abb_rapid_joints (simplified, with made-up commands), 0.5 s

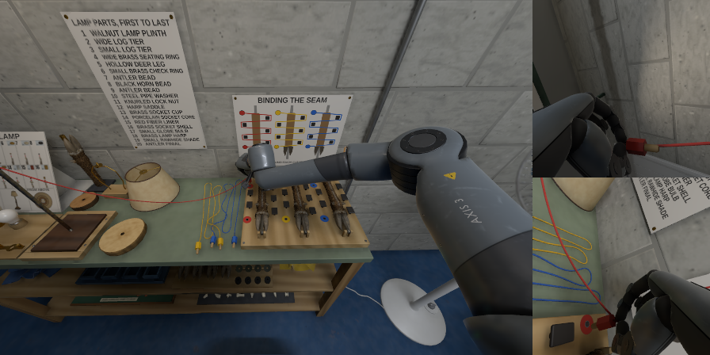R joints 95 33 -106 85 44 -37 52, 696 63 831, 38 -20 -90, 65 75 10, 0, tips 17 37 108, 24 51 109, 6 44 69, -13 41 62. L joints 61 107 13 70 60 -58 -41, 322 713 1556, 52 85 -14, -65 28 -71, 0, tips 18 -38 107, 24 -52 109, 6 -44 69, -13 -41 61. Torso joints 521. Base. Head 0 40. Camera 135 0 1285, 77 0 -64, 0 -100 0
T_ROB_R: MoveAbsJ [95.4,32.9,-105.6,85.4,44.2,-36.5,51.6], v10, fine, tool0;
T_ROB_R: g_MoveTo 0.0;
T_ROB_R: Set_thumb [17.3,37.5,107.6];
T_ROB_R: Set_index [24.3,51.5,109.2];
T_ROB_R: Set_middle [5.6,43.8,69.1];
T_ROB_R: Set_ring [-13.3,41.0,61.6];
T_ROB_L: MoveAbsJ [61.1,107.2,13.4,70.3,60.2,-57.7,-41.0], v10, fine, tool0;
T_ROB_L: g_MoveTo 0.0;
T_ROB_L: Set_thumb [17.8,-38.0,107.0];
T_ROB_L: Set_index [24.4,-51.9,108.5];
T_ROB_L: Set_middle [5.6,-44.1,68.8];
T_ROB_L: Set_ring [-13.3,-40.9,60.9];
Set_torso [520.6];
Set_base [0.0,0.0,0.0];
Set_head [-0.1,39.9];

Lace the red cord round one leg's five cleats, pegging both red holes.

T_ROB_R: Set_thumb [18.0,39.1,106.8];
T_ROB_R: Set_index [24.3,49.2,107.5];
T_ROB_R: Set_middle [5.6,43.8,69.2];
T_ROB_R: Set_ring [-13.1,40.6,61.8];
T_ROB_L: MoveAbsJ [61.4,109.3,12.8,68.3,59.7,-56.2,-40.8], v60, fine, tool0;
T_ROB_L: g_MoveTo 0.3;
T_ROB_L: Set_thumb [18.1,-39.2,106.8];
T_ROB_L: Set_index [24.5,-50.4,107.7];
T_ROB_L: Set_middle [5.6,-44.1,68.1];
T_ROB_L: Set_ring [-13.4,-40.9,61.0];
